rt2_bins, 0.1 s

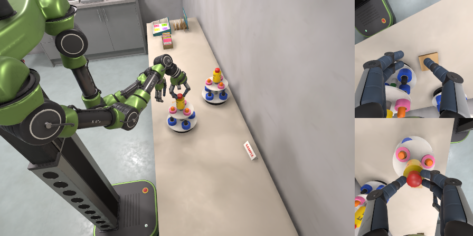R 510 273 248, -1 -1 -100, -100 1 1, 28, tips 0 -23 145, 12 21 145, -12 22 146. L 405 411 132, 0 0 -100, 47 88 0, 41, tips 0 30 146, 12 -29 147, -12 -28 146. Base. Camera 438 -641 1044, 3 68 -73, 99 -13 -7

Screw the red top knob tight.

0 128 128 128 128 128 158 195 128 128 128 128 129 129 128 128 128 128 128 128 128 128 128 173 128 128 128 128 128 128 128 128 128 128 128 128
